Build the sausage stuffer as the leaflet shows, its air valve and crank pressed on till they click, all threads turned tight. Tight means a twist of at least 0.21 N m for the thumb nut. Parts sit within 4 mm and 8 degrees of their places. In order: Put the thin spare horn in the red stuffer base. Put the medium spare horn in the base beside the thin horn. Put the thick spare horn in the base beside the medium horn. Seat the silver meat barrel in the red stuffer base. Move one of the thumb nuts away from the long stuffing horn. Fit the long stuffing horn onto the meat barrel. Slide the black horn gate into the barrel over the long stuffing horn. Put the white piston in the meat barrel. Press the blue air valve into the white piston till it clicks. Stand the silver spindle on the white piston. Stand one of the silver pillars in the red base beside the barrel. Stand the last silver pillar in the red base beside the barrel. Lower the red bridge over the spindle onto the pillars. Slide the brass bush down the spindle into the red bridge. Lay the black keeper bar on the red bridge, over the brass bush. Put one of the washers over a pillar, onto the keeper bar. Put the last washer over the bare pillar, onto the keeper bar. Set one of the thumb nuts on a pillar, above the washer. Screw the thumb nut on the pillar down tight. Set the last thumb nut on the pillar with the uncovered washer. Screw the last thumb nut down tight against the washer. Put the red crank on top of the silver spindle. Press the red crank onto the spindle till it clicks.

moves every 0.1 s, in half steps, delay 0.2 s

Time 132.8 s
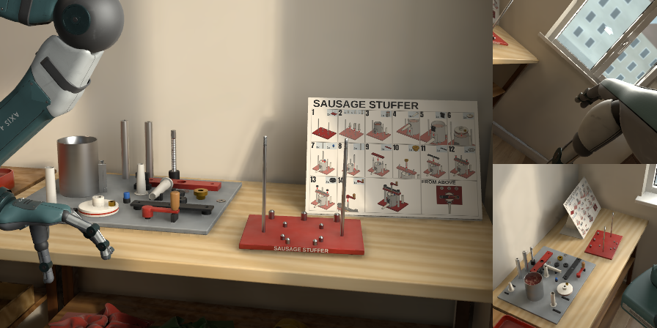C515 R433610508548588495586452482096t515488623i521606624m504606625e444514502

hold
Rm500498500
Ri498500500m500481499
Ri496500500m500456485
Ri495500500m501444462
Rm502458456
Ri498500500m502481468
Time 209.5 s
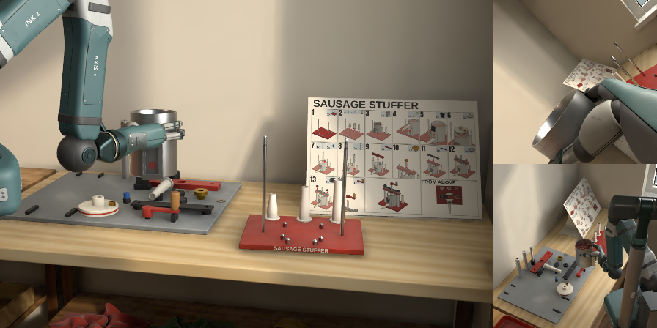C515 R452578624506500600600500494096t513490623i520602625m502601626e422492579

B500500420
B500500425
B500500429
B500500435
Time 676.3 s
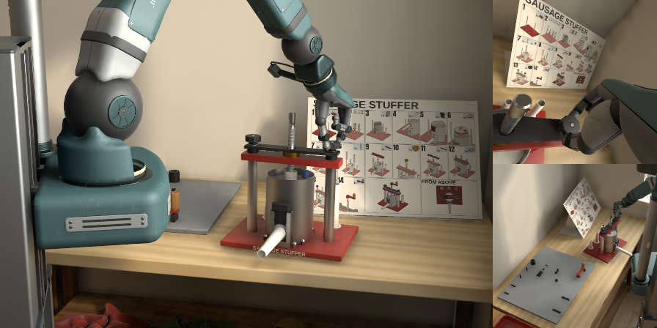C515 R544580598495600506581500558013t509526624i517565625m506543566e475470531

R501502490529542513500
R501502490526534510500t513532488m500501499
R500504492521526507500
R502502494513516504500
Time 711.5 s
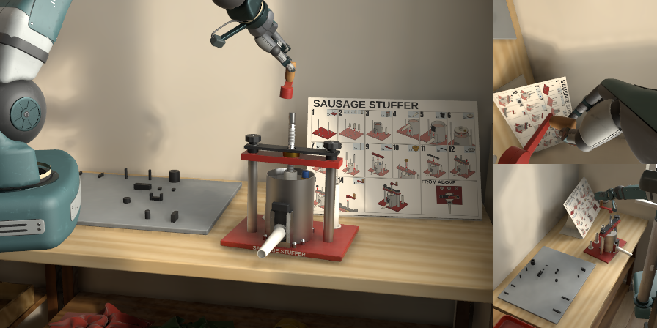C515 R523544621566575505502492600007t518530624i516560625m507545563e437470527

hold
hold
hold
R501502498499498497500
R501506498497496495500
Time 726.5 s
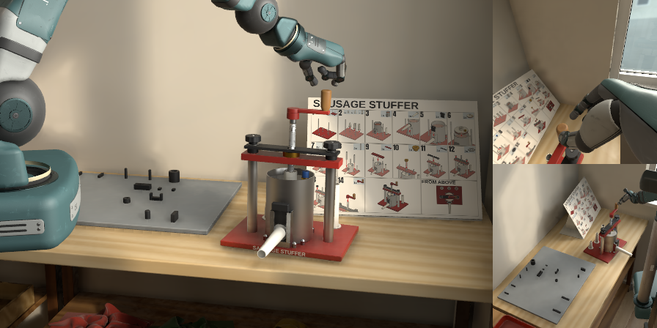C515 R538547594511573567599498487013t515527624i515566626m506543574e440468517

R483490514473476494500t500504500i501493500
R479504521473474494500t500504500
R476510522475472494500t500504500
R472512523475472494500t500504500
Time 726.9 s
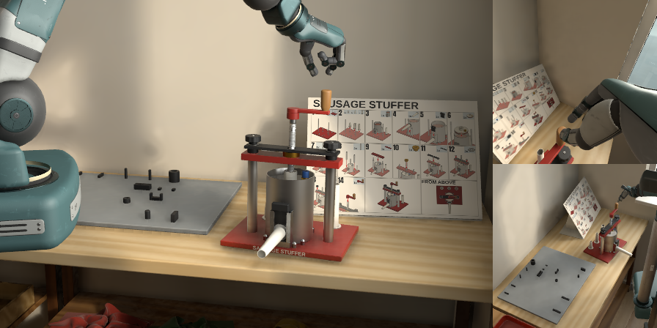C515 R537542596505584554600492503004t515532624i516559626m506544574e439468517

R473510521476472495500t500501500i500498499
R473510521476472495500t500505498i501493497m500500499
R473512521476472495500t500502500i499500500m500500501
R473514521476470495500i500502501m500500501
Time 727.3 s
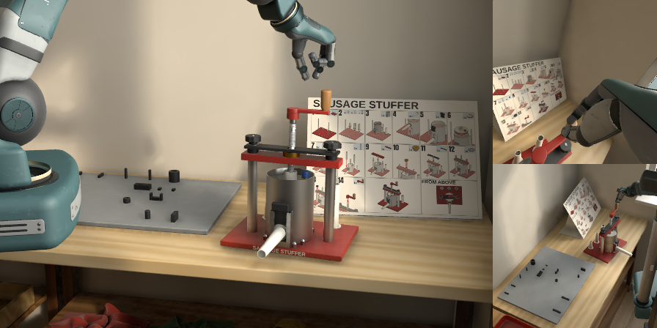C515 R531545599500593538597491524000t515536624i516556626m506544574e439468519

R473514521476470495500m500500501
R476518518476470495500i500501500
R483520514479472493500
R489528509479472493500
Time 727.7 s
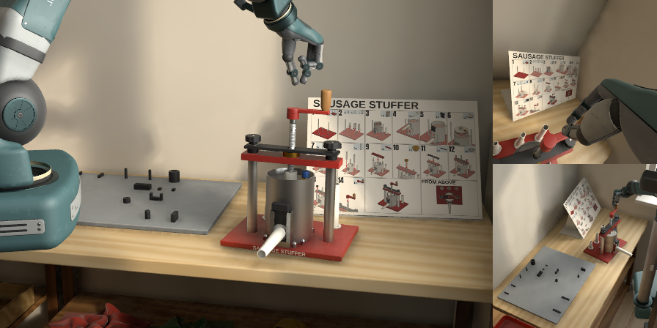C515 R526548603497598521589493545000t515538624i516555626m506543575e440469522

R496534507478474495500
R499534504482480497500
R499532502489486496500
R497518501
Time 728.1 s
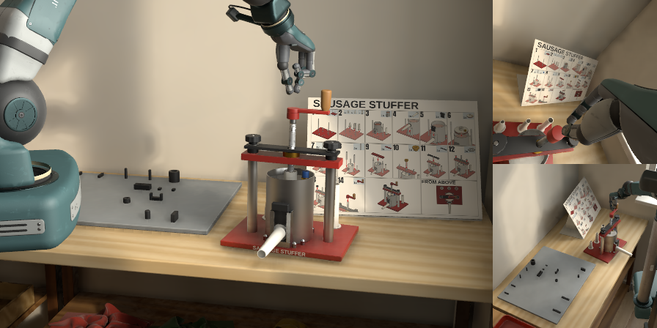C515 R524553604499600505578498562000t515538624i516555625m506543575e442471525

hold
R500500500500500500500
hold
R500502500
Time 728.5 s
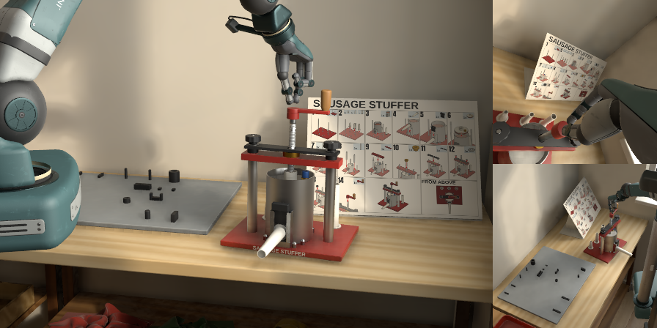C515 R524558604500600500574500567000t515538624i516555625m506543575e444472527

R500510500
R503518499
R503520499
R501520498
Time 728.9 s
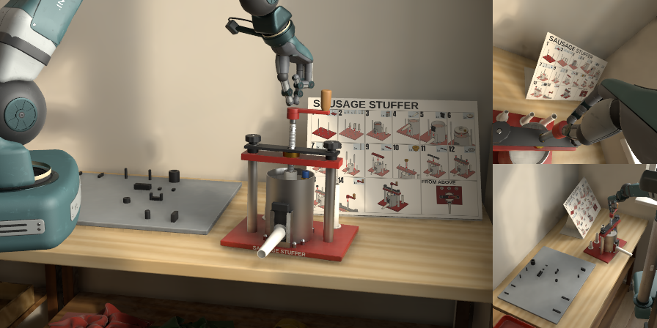C515 R524559604500600500574500567000t515538624i516555625m506543575e444472527

R500526500
R500532500
hold
R501530498
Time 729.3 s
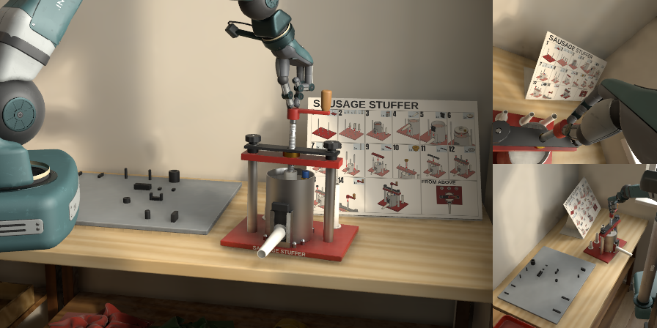C515 R524560604501600501574499567000t515538624i516556625m506543575e445473528

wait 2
R501518498
R501506498
R501494498
R499484497t499500500
R499482497
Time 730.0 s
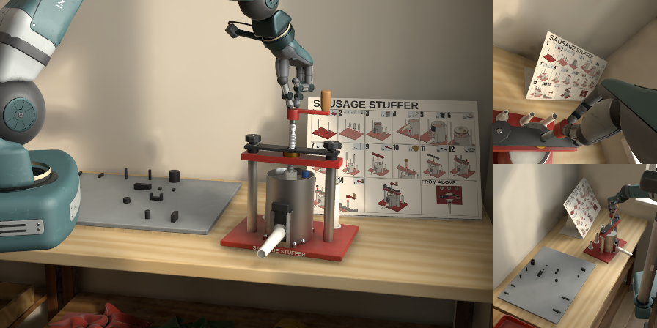C515 R524560604500600500574499567000t515538624i516556625m506544575e445473527

hold
Rt501500500
Rt501500500
hold
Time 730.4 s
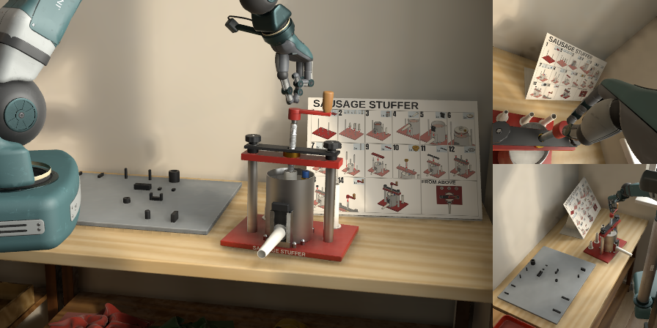C515 R524557604500600500574500567000t515538624i516556625m506544575e444472527

R500500500
R500488500
R500468500501498498500
R491458495505496489500
R477468487510490480500
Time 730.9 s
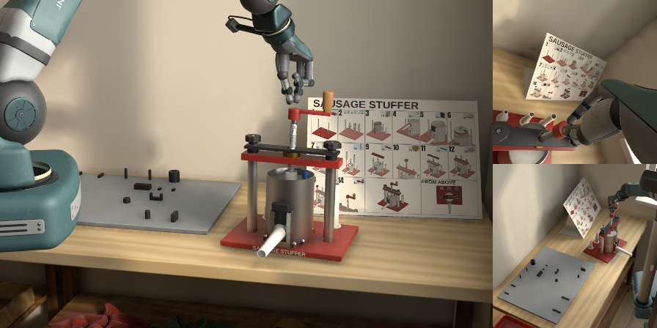C515 R524557604500600500574500567000t515538624i516556625m506544575e444472527

R460502473512488474500
R446542464511486470500
R440572458511486470500
R438584458511488470500
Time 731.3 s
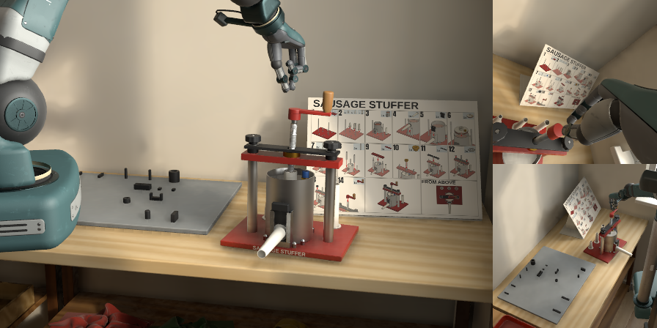C515 R520552602512599506570487571000t515538624i516556625m506544575e437468521

R443588461513488471500
R450592466511488470500
R458598472512490468500
R469604480512490468500
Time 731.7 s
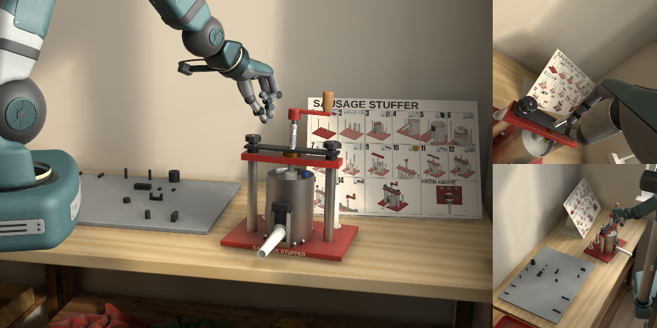C515 R510565595530594515559470575000t515538624i516556625m506544575e432466517

R477608487512492468500
R488610492512492468500
R495610496512494468500
R496612499512496468500
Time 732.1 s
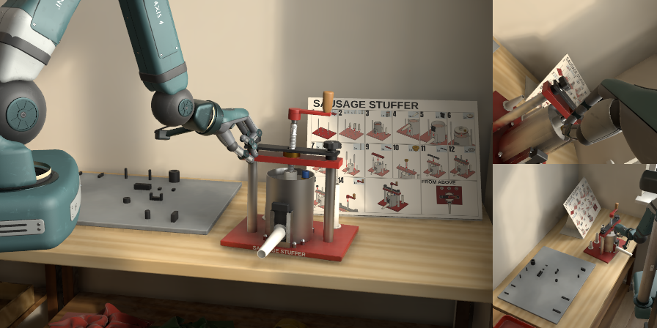C515 R502587589550582526543450575000t515538624i516556625m506544575e445474531

R499608502511496470500
R503598503511498472500
R512576508508500480500
R524550516
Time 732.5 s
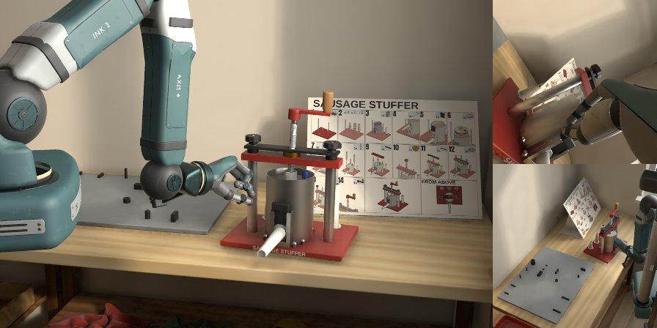C515 R502609589566568534528437572000t515538624i516556625m506544575e464501550

R526524517
R516508509
hold
hold
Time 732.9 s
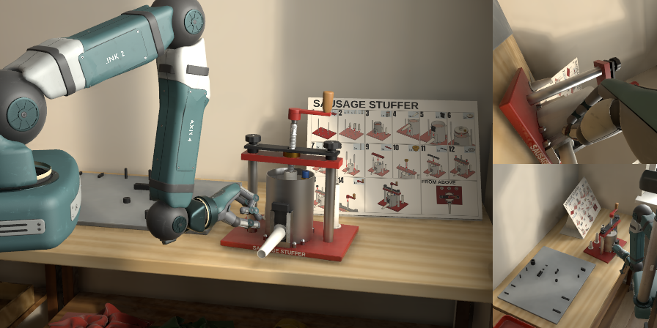C515 R506620592571560536522432570000t515538624i516556625m506544575e470518556

R505500504
R510500507500500500500
R514500509
R514500509
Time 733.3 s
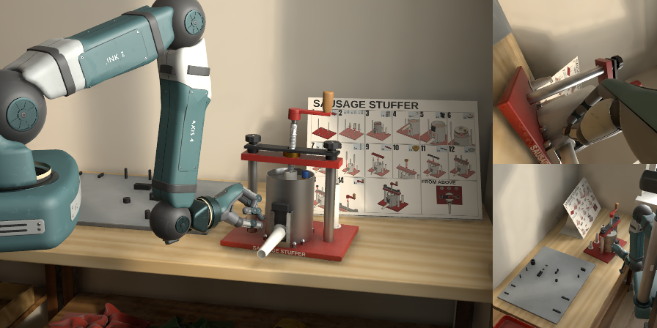C515 R507620592571560536522432570000t515538624i516556625m506544575e470518556

R512500508
R512500508500500500500
hold
hold
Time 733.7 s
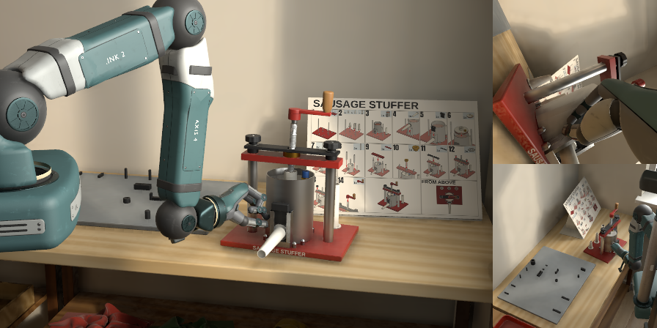C515 R509620594572560535523432570000t515538624i516555625m506544575e470518555

Ri499504501
Ri499504502
R504500501i499505502
R506500502i499506502
R509500505
Ri499507502
Ri499508502
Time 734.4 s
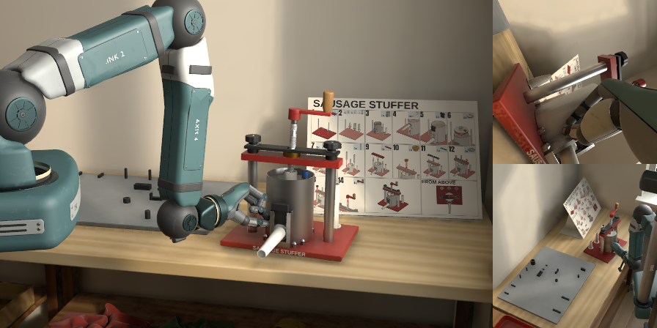C515 R510620594572560535523432570000t515538624i517552625m506544575e470517555

Ri499509502
Ri498509502
R500498500i498510502
R486488491
R472474481t499494500i497516502
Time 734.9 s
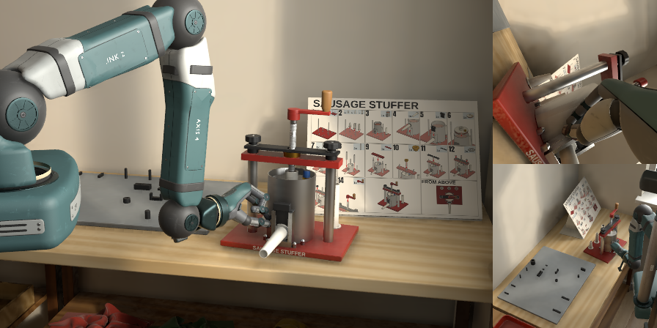C515 R511620595572560535523432570000t515538624i517553625m506544575e470518555

R470450480500498500500t500482500i499523499
R481428488i500513499
R493404496i500506499
R499390497t500495500i500498500
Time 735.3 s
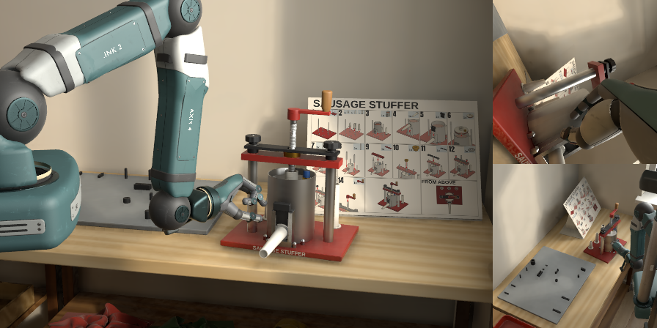C515 R506613592571560536522432570015t515528625i515573626m506544575e468512554

R500382500
R504382501497500501500
R508382507492500506500
R515384511486500510500
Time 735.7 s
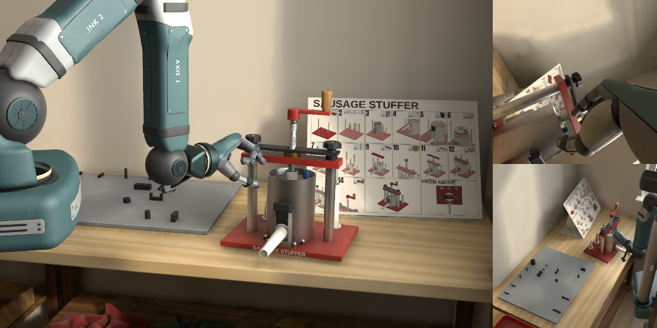C515 R505591592571560536522432570024t515520624i515574626m506543575e459491545

R522392515480500517500
R530406520474500523500
R533428523471500527500
R534446525471500527500
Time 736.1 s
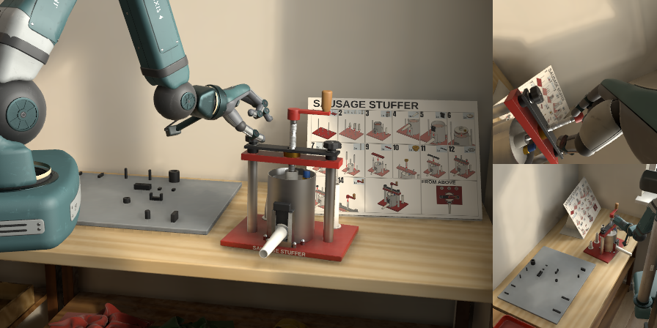C515 R509568594566570528528442577024t515520625i515574626m506543575e441471527

R534456525469500526500
R534460525468500528500
R534462525470500528500
R536466526470500528500
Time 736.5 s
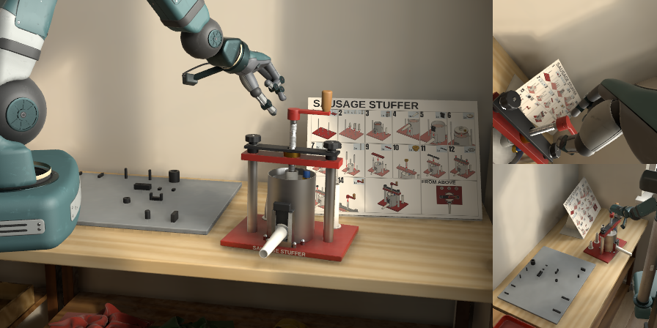C515 R515559598553583514536462585024t515520625i515574626m506543575e432466518

R536476526471500527500
R533492523471500525500
R521520513482500517500
R511542505491500508500
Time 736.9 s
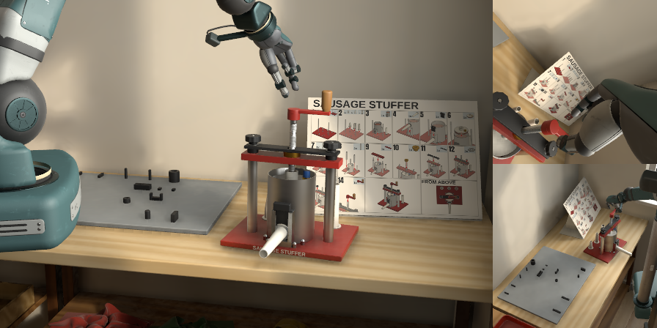C515 R521552602536593496541489591024t515520625i515574626m506543575e436468521

R502534501
hold
R498502499500500500500
hold
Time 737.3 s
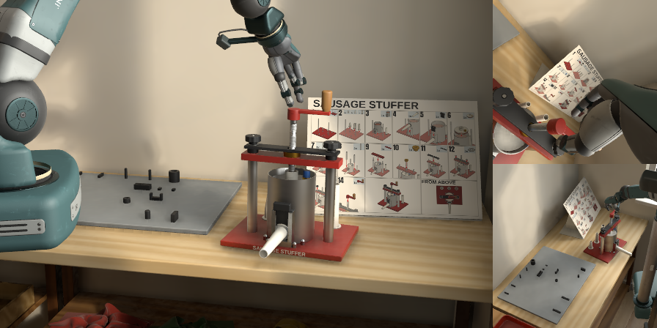C515 R524558604528595488541500591024t515520625i515574626m506543575e442472527

R500504500
R500518500
R499532502
R499536502
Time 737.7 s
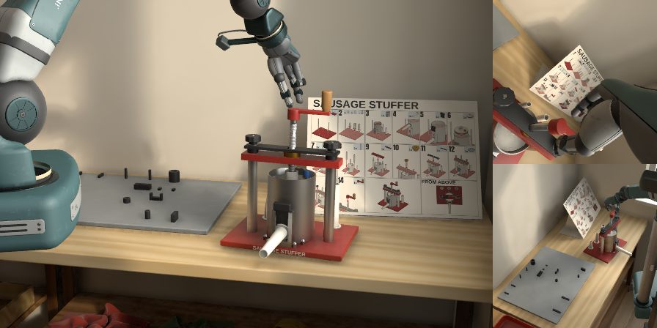C515 R524559604528595487541500591024t515520625i515574626m506543575e442472527

R500528500
R498514499
hold
hold
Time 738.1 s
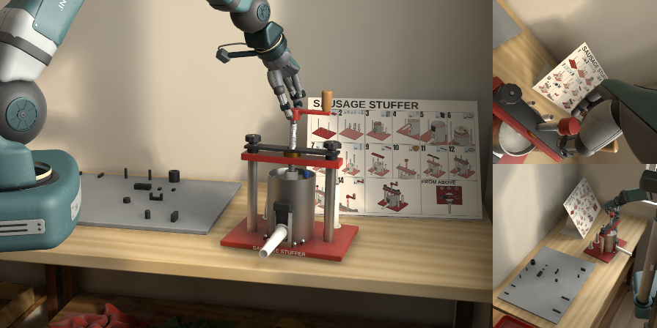C515 R524565604528595487541500591024t515520625i515574626m506543575e444473528

Rt500506500i500494500
hold
Rt500506500i500493500
Rt500505500i500493500
Rt500504500i500493500
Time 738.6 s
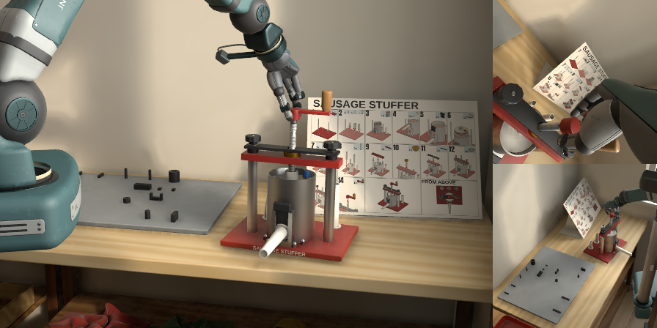C515 R524565604528595488541500591018t515524625i515570626m506543575e444473529

Rt500505500i501493500
Rt500501499i501496499
Rt500507498i501492497m500500498
Rt501513496i502486495m500500497
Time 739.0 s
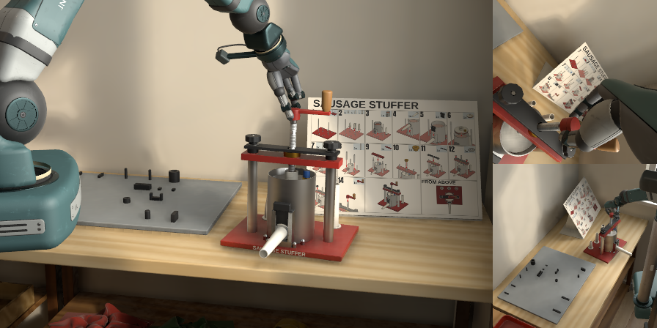C515 R524565604528595488541500591011t515527625i515564626m506543575e444473529

Rt501517495i502484495
R500500500i502485495m500500497
Rm500500497
Rm500500497
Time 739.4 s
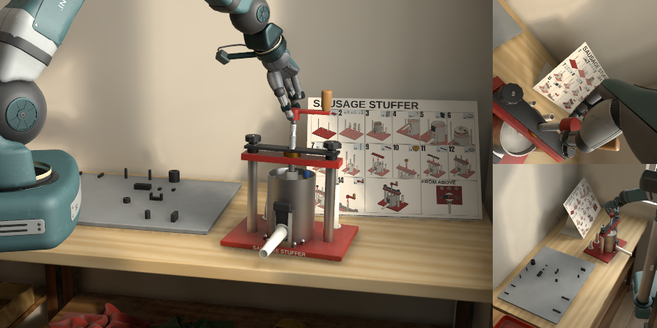C515 R524565604528595488541500591009t515528624i515562625m506544572e444473529

Rm500500497
hold
Rm500500497
R501494498
R501490498m500500497
R500490500
Rm500500497
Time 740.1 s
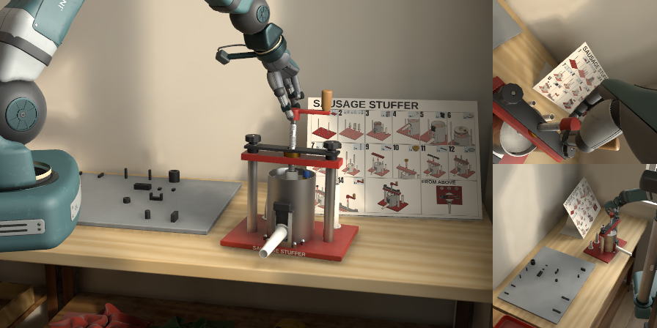C515 R524565604528595488541500591009t515528624i515562625m506544567e444473529

hold
hold
hold
R500498500501502503500
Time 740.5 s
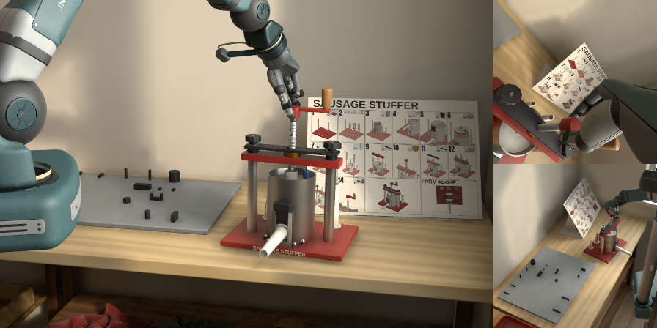C515 R524564604528595488541500591009t515528624i515562625m506544563e444473528

R500500500501504503500
R500500500501504503500
R501500498501504503500
R500500500501504503500
R500500500501504503500
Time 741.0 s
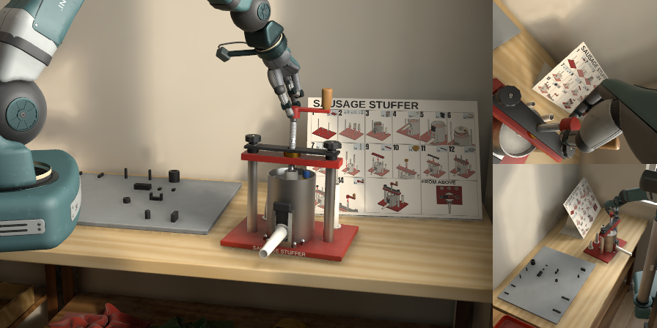C515 R524564604527596488542500591009t515528624i515562625m506544563e444473529

R500500500501504503500
R500498500501504503500
R500498500501504503500
R500500500501504503500
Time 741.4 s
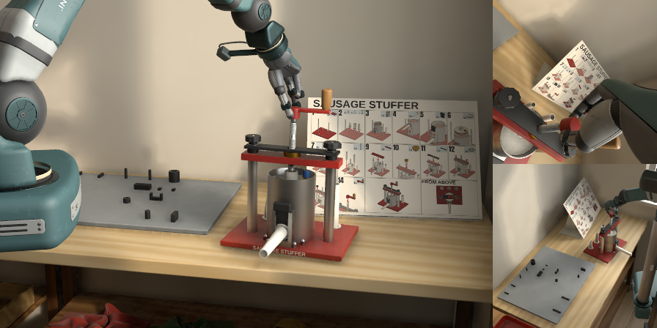C515 R524565604524596488545500589009t515528624i515562625m506544563e444473529

R500500500501504503500
R500500500501504503500
R500500500501504503500
R500500500501504503500
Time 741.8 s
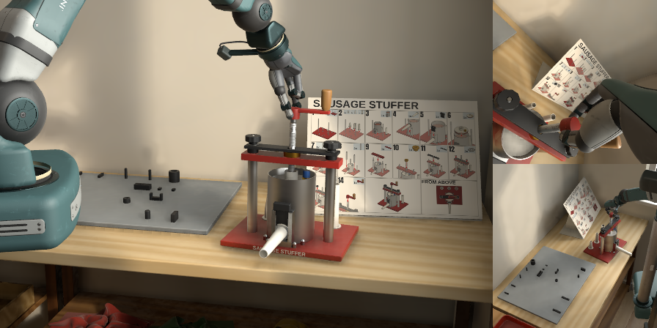C515 R524565605522597489547500588009t515528624i515562625m506544563e445473529

R500498500501504503500
R500498500501504503500
R500500500501504503500
R500500500501504503500
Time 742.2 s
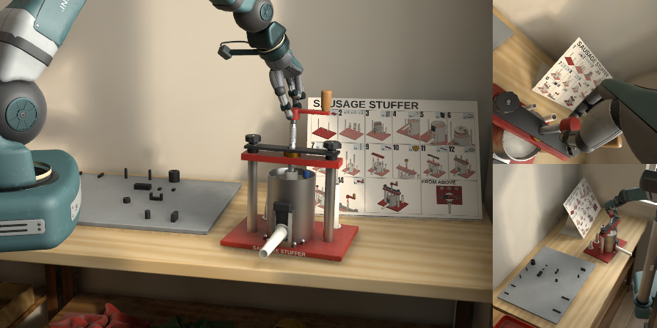C515 R524565605520597489550500587009t515528624i515562625m506544563e445474529

R500500500501504503500
R499500502501504503500
hold
R494500505499500502500t503516496m500501499
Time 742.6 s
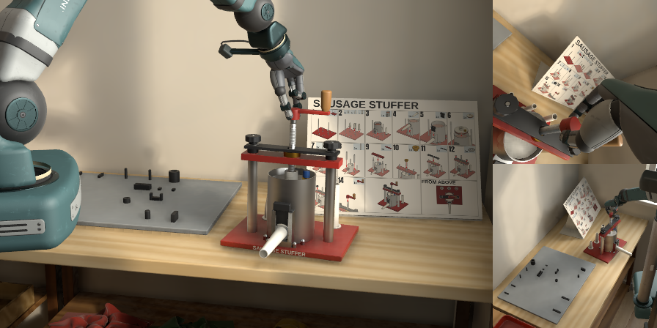C515 R524565605518598490552500585009t515529624i515562625m506544563e445474529

R492500506
R492500504
hold
hold
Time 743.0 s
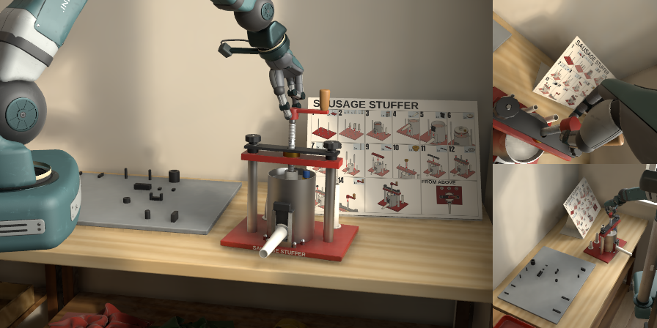C515 R523565606516598490552500585010t515529624i515562625m506545562e445474530

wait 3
R497502501
hold
hold
R499502502500500500500
hold
hold
R499502502502502501500
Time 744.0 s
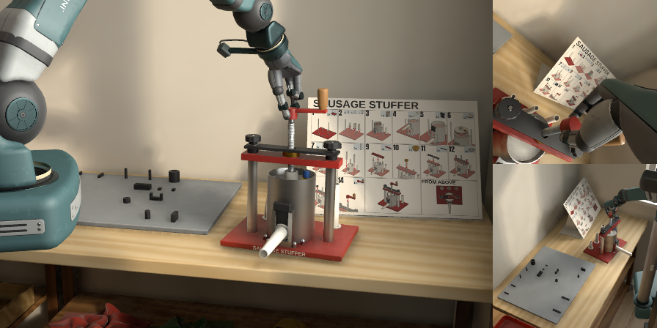C515 R523565606516598490552500585010t515529624i515562625m506545562e445474530

hold
R500502500501502503500
R500502500501504503500t504516495
R499502502501504503500
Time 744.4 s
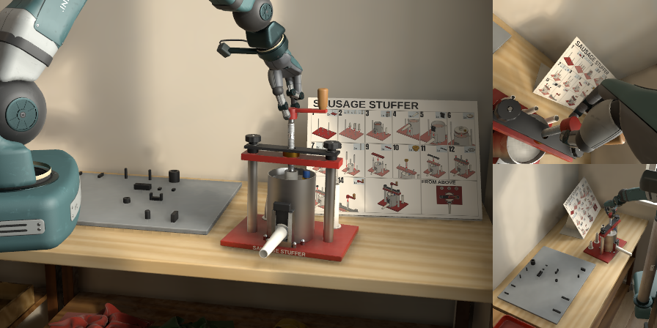C515 R523565606516598490553500585010t514529624i515562625m506545562e445474530

R499502502501504503500
hold
R500502500501504503500
hold
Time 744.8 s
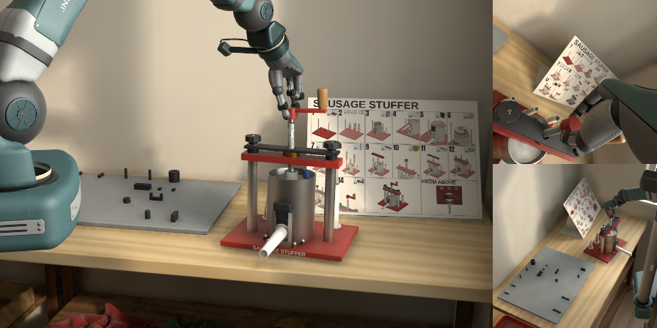C515 R523565606514599491555500583010t515529624i515562625m506545562e445474530

R500502500501504503500
hold
hold
Rt504512497i502489497
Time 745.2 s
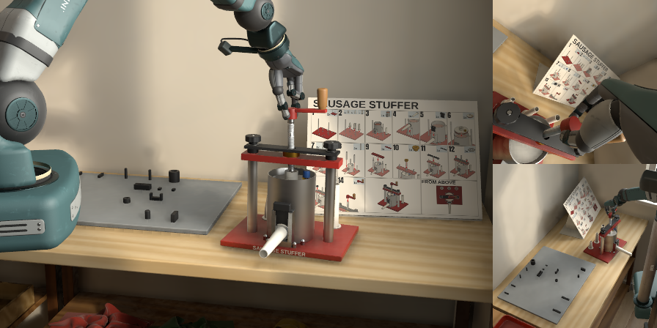C515 R522565606512599491557500582010t515529624i515562625m506545562e445474530

Rt501504499i500496499
Rt500499500i500501500
Rt500497500i500503500
Rt500495500i500505500
Rt501490500i500511500m500499505
Rt501494500i500509500m500499506
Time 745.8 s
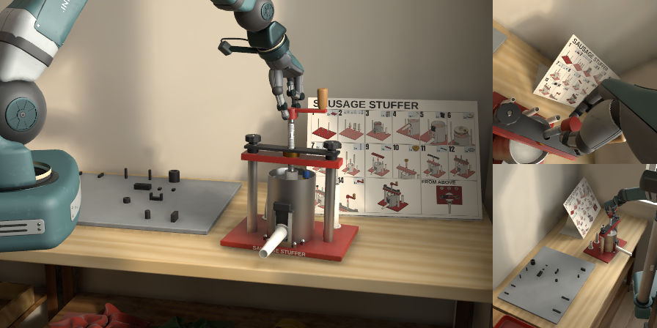C515 R522566606512599491557500582013t514527624i515564626m506545562e445474530

Rm500500506
Ri500501500m500500506
Rm500500506
hold
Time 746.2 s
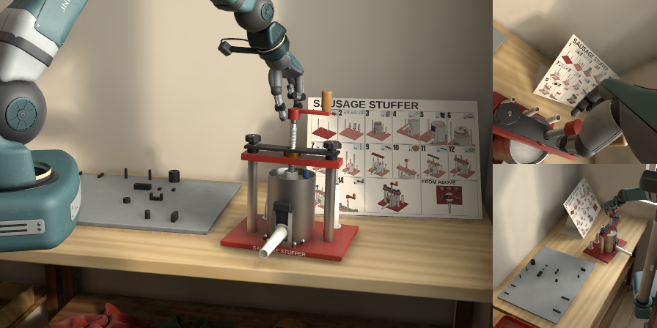C515 R522566606512599491557500582024t515520624i515574626m506544568e445474530

hold
Rm500500501
hold
hold
R501500498
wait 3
R500476500
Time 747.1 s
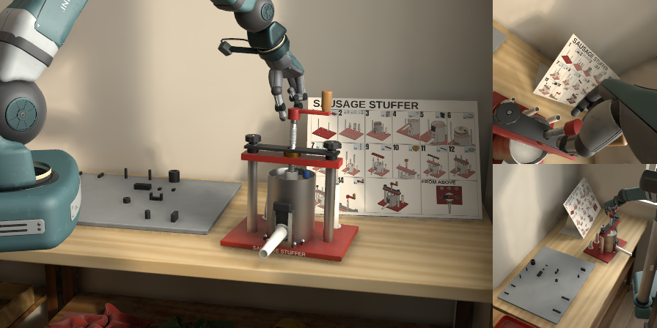C515 R523566606512599491557500582024t515519624i515574626m506544574e445474530

R499450497t500494501i500506500
R489428488t500490501i500510500
R475428473t500491500
R450450451
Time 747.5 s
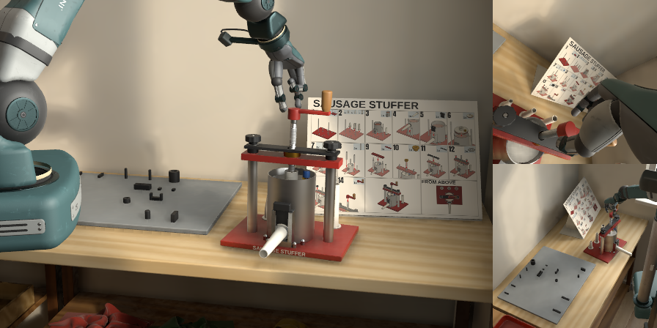C515 R522559606512599491557500582028t515517625i515577626m506544574e444473528

R428476429
R417494418
R417498416
R431502431
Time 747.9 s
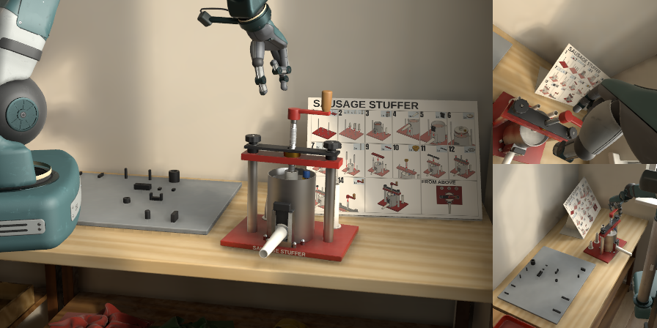C515 R511551595513599492557500582039t515510624i515584626m506544574e434466518

R449502449
R472502470
hold
hold
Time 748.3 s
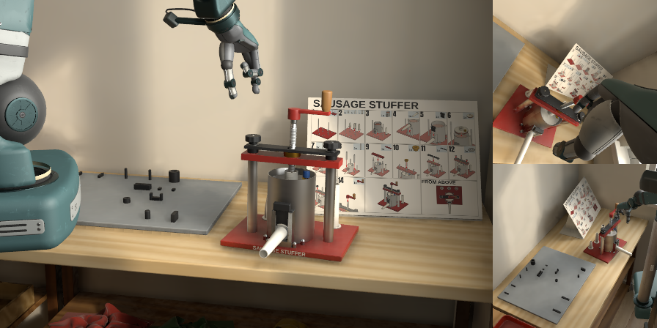C515 R498551582513599492557499582039t515510624i515584626m506544574e420462506

hold
hold
hold
R500500500
